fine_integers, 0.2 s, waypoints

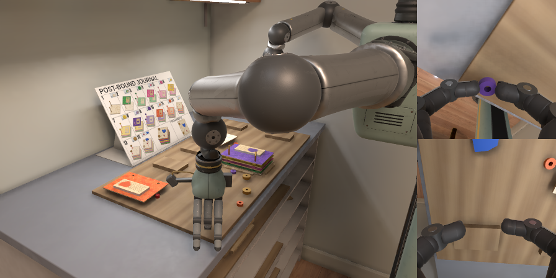R 453 -197 992, 0 0 -100, 99 16 0, 36, tips 0 -31 129, 23 102 129, 0 23 130, -23 99 133. L 376 389 900, 0 0 -100, 49 -87 0, 15, tips 0 18 129, 23 -91 138, 0 -14 130, -23 -91 138. Base. Camera 49 948 1373, 47 -80 -37, -86 -51 1
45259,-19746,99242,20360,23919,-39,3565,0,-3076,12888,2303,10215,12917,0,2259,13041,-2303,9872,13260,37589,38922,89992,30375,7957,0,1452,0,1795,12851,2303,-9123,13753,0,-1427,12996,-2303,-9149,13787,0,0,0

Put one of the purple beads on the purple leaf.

45247,-19743,99238,20343,23935,-47,2922,0,-2432,12855,2303,10246,12889,0,2211,13023,-2303,10273,12865,37541,38957,90415,30392,7962,-46,0,0,1628,12830,2303,-9156,13710,0,-1243,12922,-2303,-9130,13776,-7,1,0
